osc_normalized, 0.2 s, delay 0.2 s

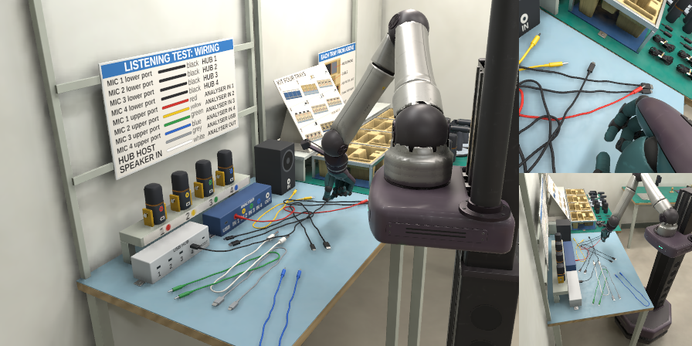R 303 -363 70, 22 11 -97, -29 -94 -18, 6, tips 18 32 106, 18 62 108, 7 43 74, -10 40 66, -21 39 60. Base. Camera 87 1109 729, 27 -90 -35, -96 -27 -4

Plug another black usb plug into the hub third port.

[-0.130, -0.142, -0.003, 0.015, -0.003, 0.000, 0.88, 0.000, 0.000, 0.000, 0.000, 0.000, 0.000, 0.000, 0.000, 0.000, 0.000, 0.000, 0.000, 0.000, 0.000, 0.000, 0.000, 0.000, 0.000]
